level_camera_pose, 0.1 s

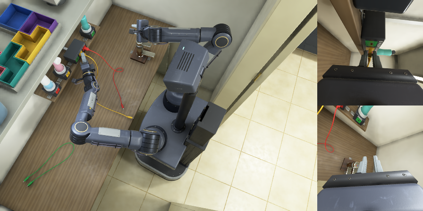R -103 1128 873, -52 60 61, 2 -70 71, 20. L -411 1282 791, -32 0 95, 0 -100 0, 14. Base. Camera 1526, 3 94 35, 100 -3 0
R474782468448560561502430571020 L397821448468500595500400500014 B500500500

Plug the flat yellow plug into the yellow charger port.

L397821447469500595500400500020
